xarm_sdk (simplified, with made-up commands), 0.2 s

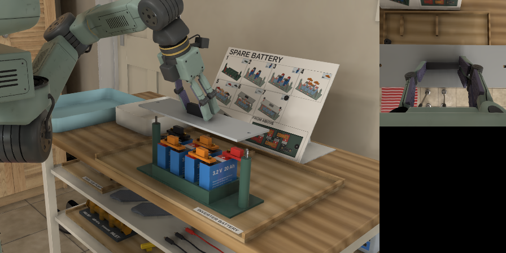R 593 -127 203, 44 0 -90, -1 -100 0, 69. Base. Camera -85 -820 471, 65 69 -31, 73 -68 2
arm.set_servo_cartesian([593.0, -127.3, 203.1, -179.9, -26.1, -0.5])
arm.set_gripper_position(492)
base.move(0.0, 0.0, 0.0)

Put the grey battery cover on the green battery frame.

arm.set_servo_cartesian([584.1, -133.1, 188.1, -180.1, -25.9, -0.5])
arm.set_gripper_position(408)
base.move(-0.1, 0.1, 0.0)
